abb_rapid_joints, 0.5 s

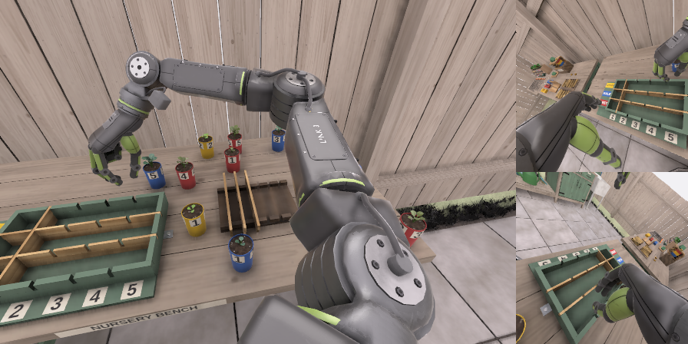R joints 111 56 -104 80 132 -70 -49, 517 -261 973, -3 7 -100, 35 93 5, 16, tips 15 31 124, 24 62 125, 6 62 125, -10 40 66, -22 39 60. L joints 127 13 -83 94 90 -97 81, 426 -30 1124, 0 0 -100, -100 0 0, 96, tips 15 12 123, 21 -106 124, 4 -106 125, -13 -107 122, -28 -104 102. Torso joints 304. Base. Head -59 38. Camera 66 -78 1286, 41 -67 -61, -85 -52 0
T_ROB_R: MoveAbsJ [111.4,55.6,-103.9,79.9,132.1,-70.3,-48.9], vmax, fine, tool0;
T_ROB_R: g_MoveTo 16.4;
T_ROB_R: Set_thumb [15.2,31.0,124.5];
T_ROB_R: Set_index [23.5,62.5,125.5];
T_ROB_R: Set_middle [6.2,62.5,125.3];
T_ROB_R: Set_ring [-9.9,40.0,66.3];
T_ROB_R: Set_little [-21.5,39.2,59.8];
T_ROB_L: MoveAbsJ [126.8,13.2,-83.1,94.1,90.4,-96.9,81.0], vmax, fine, tool0;
T_ROB_L: g_MoveTo 96.0;
T_ROB_L: Set_thumb [15.1,12.0,123.1];
T_ROB_L: Set_index [21.1,-105.7,124.2];
T_ROB_L: Set_middle [4.0,-106.2,125.3];
T_ROB_L: Set_ring [-12.5,-106.9,121.5];
T_ROB_L: Set_little [-28.1,-104.4,102.2];
Set_torso [304.4];
Set_base [0.0,0.0,0.0];
Set_head [-58.7,37.7];

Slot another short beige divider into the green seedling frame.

T_ROB_R: MoveAbsJ [111.5,55.4,-103.9,80.0,132.0,-70.2,-48.6], vmax, fine, tool0;
T_ROB_R: g_MoveTo 16.3;
T_ROB_R: Set_thumb [15.4,31.4,124.5];
T_ROB_R: Set_index [23.4,62.7,125.5];
T_ROB_R: Set_middle [6.2,62.2,125.3];
T_ROB_R: Set_ring [-9.7,40.1,66.7];
T_ROB_R: Set_little [-20.4,39.2,59.8];
T_ROB_L: MoveAbsJ [126.8,13.6,-83.0,94.3,90.4,-96.8,80.9], vmax, fine, tool0;
Set_base [-18.2,-38.8,1.8];
